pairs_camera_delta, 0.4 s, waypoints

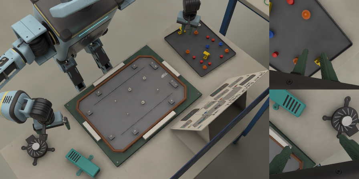R -349 177 1403, 4 48 87, -97 23 -9, 110. L 279 -313 1733, 3 49 87, -93 -31 21, 28. Base. Camera 1438, -3 -48 -87

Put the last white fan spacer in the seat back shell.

R: position x=+0 y=+0 z=+0 | L: position x=+90 y=-81 z=+61 rotation rx=+0.7 ry=+7.6 rz=+13.3 | base forward=+0 left=+0 turn_left=+0.0
